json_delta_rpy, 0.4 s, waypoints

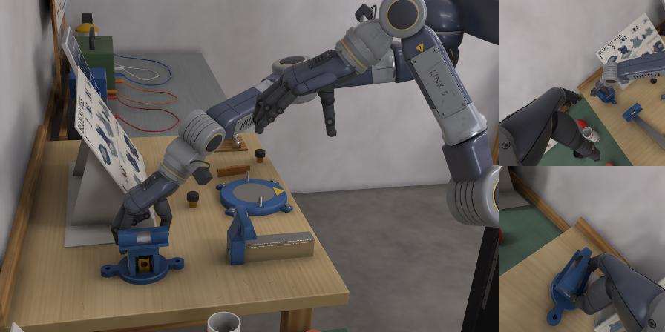R 750 -225 64, 0 0 -100, 99 -17 0, 52, tips 18 23 124, 21 92 127, 4 86 127, -10 42 56, -22 41 51. L 565 -25 344, 4 -15 -99, -87 48 -11, 96, tips 15 12 123, 21 -106 124, 4 -106 125, -13 -107 122, -28 -104 102. Base. Camera 1104 718 692, -47 -77 -42, -86 51 4

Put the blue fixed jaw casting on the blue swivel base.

{"right": {"position": {"x": -0.5, "y": 0.4, "z": 5.7}, "rotation": {"roll": -0.2, "pitch": -0.2, "yaw": 0.0}, "grip": 0.37, "thumb": {"thumb_x": -4.0, "thumb_y": 16.0, "thumb_z": 0.0}, "index": {"index_x": 0.5, "index_y": -16.3, "index_z": 1.0}, "middle": {"middle_x": 1.2, "middle_y": -26.6, "middle_z": -7.4}, "ring": {"ring_x": -0.1, "ring_y": 0.2, "ring_z": -0.2}, "little": {"little_x": 0.5, "little_y": -0.3, "little_z": -0.1}}, "left": {"position": {"x": -1.3, "y": 0.5, "z": 0.6}, "rotation": {"roll": 0.0, "pitch": -0.1, "yaw": 0.0}}, "base": {"forward": 0.2, "left": 0.0, "turn_left": 0.0}}
